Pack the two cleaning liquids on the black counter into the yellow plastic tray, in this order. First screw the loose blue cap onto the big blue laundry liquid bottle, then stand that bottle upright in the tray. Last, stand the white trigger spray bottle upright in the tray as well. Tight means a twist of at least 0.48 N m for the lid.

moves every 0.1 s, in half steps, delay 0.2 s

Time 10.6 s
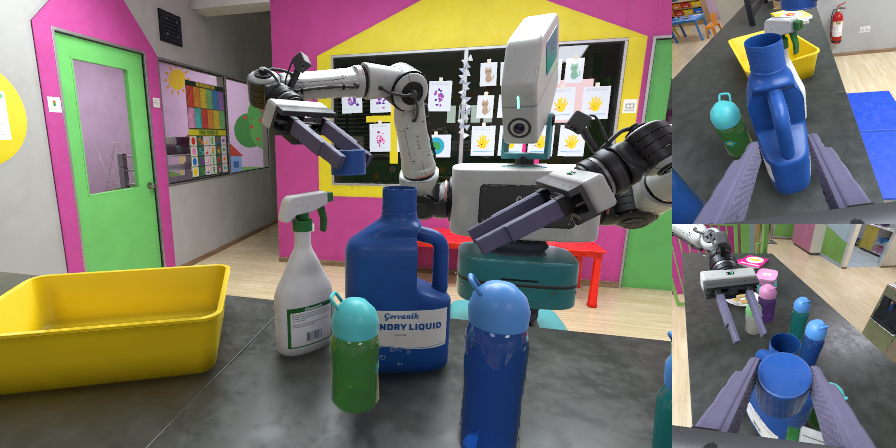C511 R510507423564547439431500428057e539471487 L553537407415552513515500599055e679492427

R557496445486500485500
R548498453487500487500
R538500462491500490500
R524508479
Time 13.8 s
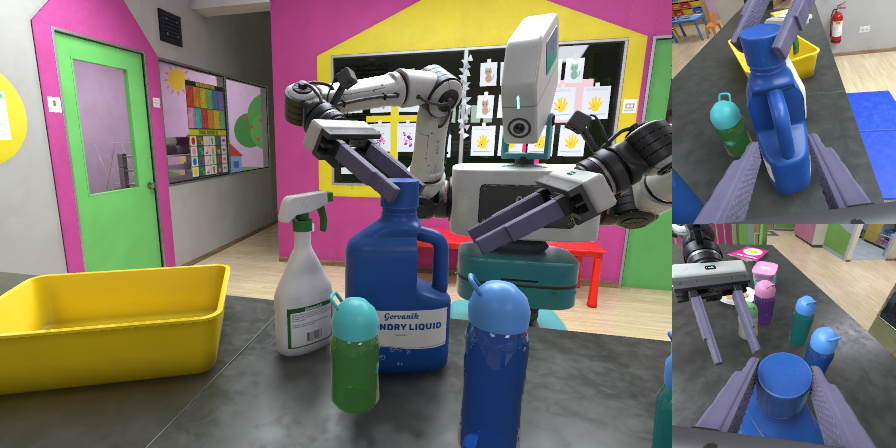C511 R527518406562552441431500428057e553474478 L553537407415552513515500599055e679492427

hold
hold
R500500500
hold
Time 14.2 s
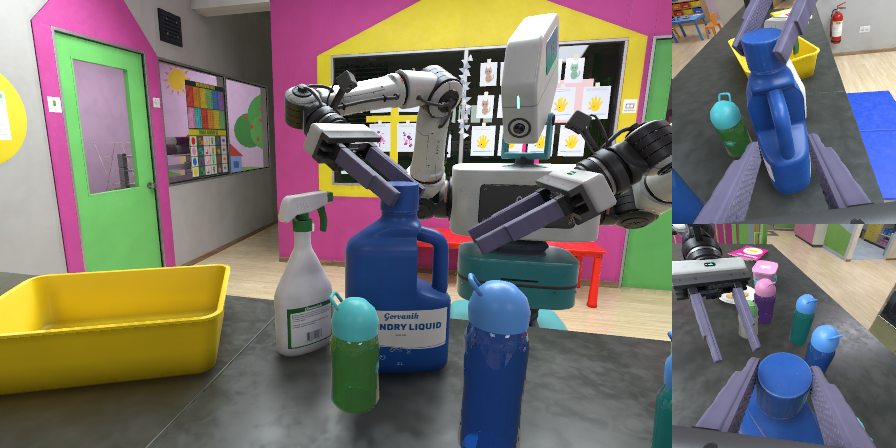C511 R527519406562552441431500428057e553474477 L553537407415552513515500599055e679492427

hold
hold
R500500500500500500519
hold
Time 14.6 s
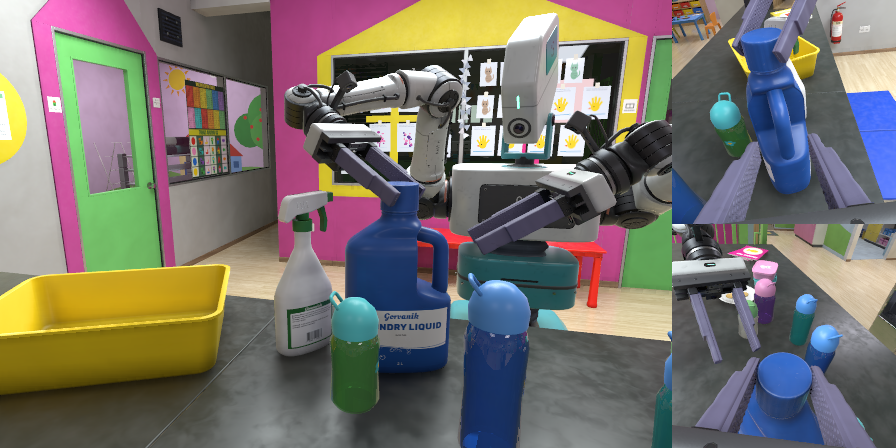C511 R527519406562552441431500428057e553474477 L553537407415552513515500599055e679492427

hold
hold
hold
hold
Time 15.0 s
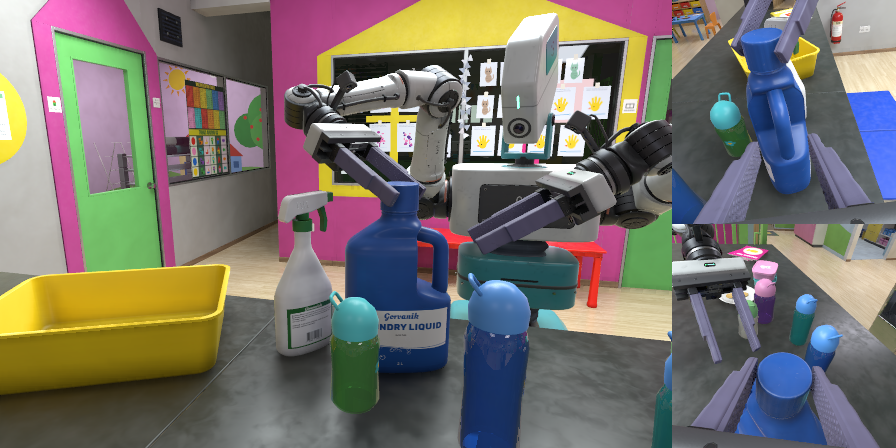C511 R527519406562552441431500428076e553474477 L553537407415552513515500599055e679492427

R500502500503500503500
R499506502513498513500
R499508502521494524500
R499508502529492533500
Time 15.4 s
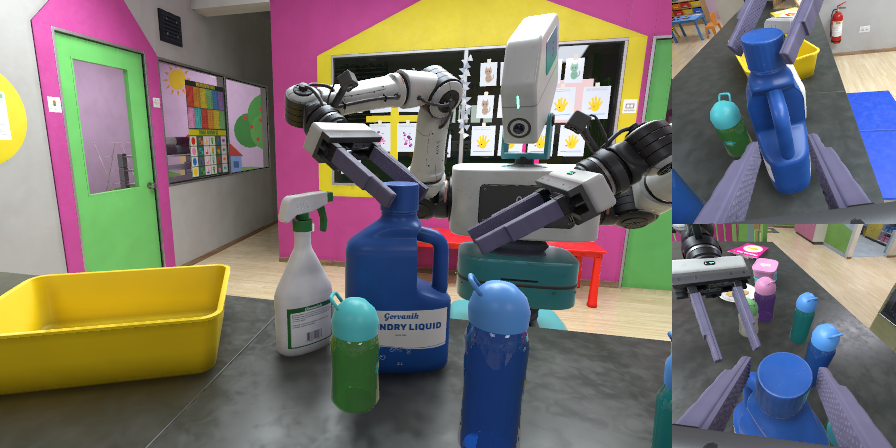C511 R527520406560557444431500427076e554475477 L553537407415552513515500599055e679492427

R499508504535490539500e519510487
R498506506536486544500e512508489
R496504507533480545500
R494504506530472544500
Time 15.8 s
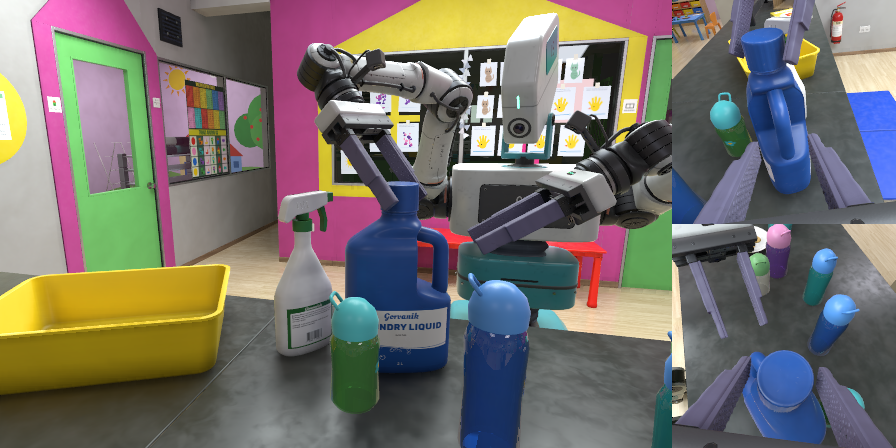C511 R527521407543584466438500422076e558477474 L553537407415552513515500599055e679492427

R494502506526462542500
R494500504518450540500
R494500504513440536500
R494500504507430530500e508508494
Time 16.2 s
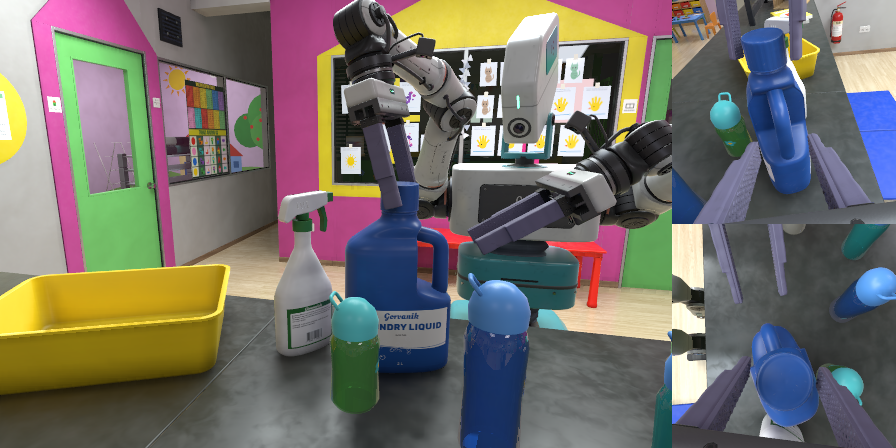C511 R525522409518598492462500407076e558483468 L553537407415552513515500599055e679492427

R496500501503428522500e510494508
R496498501499438515500
R497498501499452508500
R500500500499474504500
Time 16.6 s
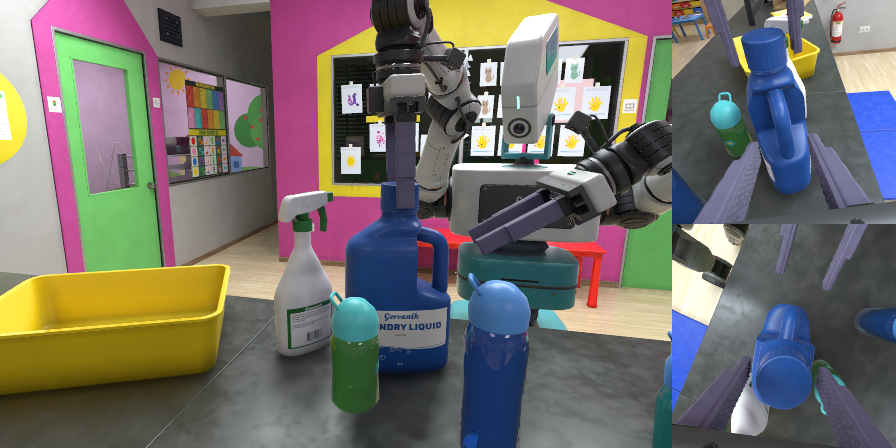C511 R524522409502600500513500401076e560483468 L553536407415552513515500599055e679492427

hold
hold
hold
hold
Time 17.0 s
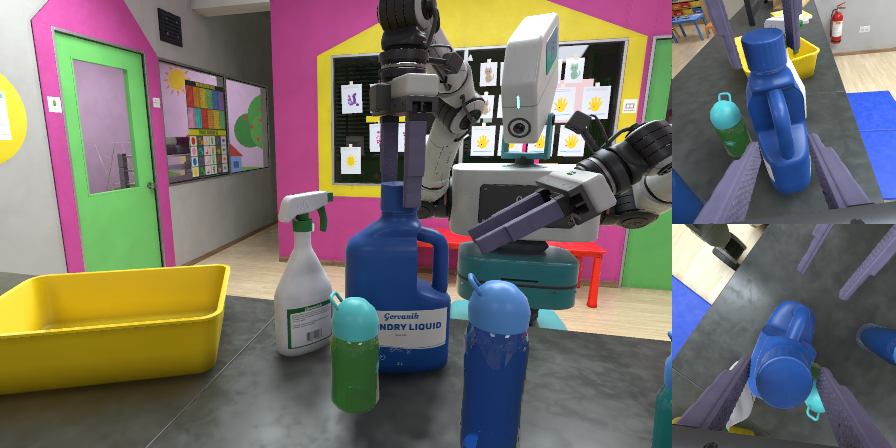C511 R524522409500600500524500403076e562482468 L553537407415552513515500599055e679492427

hold
R498502499
hold
hold
